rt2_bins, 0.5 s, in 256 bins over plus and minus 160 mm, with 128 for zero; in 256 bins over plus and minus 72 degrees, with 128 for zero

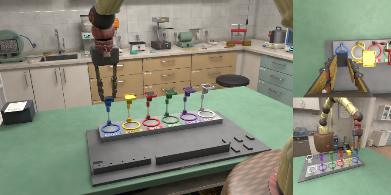R 747 123 186, 12 -3 -99, -20 -98 0, 30. Base. Camera -114 394 483, 84 -42 -34, -46 -89 -3

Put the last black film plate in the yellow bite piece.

0 128 128 128 128 128 128 168 128 128 128
